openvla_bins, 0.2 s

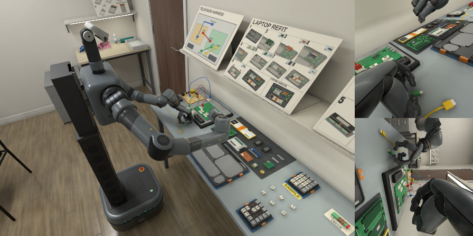R 246 3 1203, 53 11 84, -66 -57 49, 0, tips 13 47 105, 24 46 107, 6 44 75, -13 40 67. L 57 40 1336, 4 96 28, -99 7 -10, 8, tips 17 -29 108, 25 -64 109, 6 -44 75, -13 -40 66. Base. Camera 877, -6 -78 -62

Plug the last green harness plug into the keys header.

128 128 128 128 128 128 0 128 128 128 128 128 128 128 128 128 128 128 128 128 136 132 129 128 127 21 128 128 128 128 128 128 128 128 128 128 128 128 128 128 128
